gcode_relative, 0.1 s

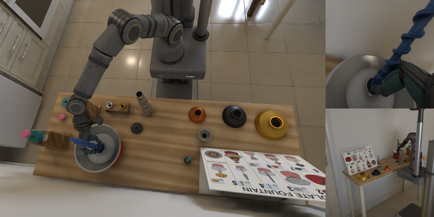R 580 -271 109, 15 32 -94, 90 -43 0, 18, tips 13 23 105, 18 54 105, 3 54 105. Base. Camera 642 74 823, -33 -11 -94, -8 99 -8

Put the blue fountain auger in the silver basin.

G91 G1 X0.0 Y0.0 Z0.0 A0.0 B0.0 C0.0 S21.4
M100 (thumb) 0.0 -1.2 0.1
M100 (index) 0.1 1.1 0.0
M100 (middle) 0.0 1.5 0.0
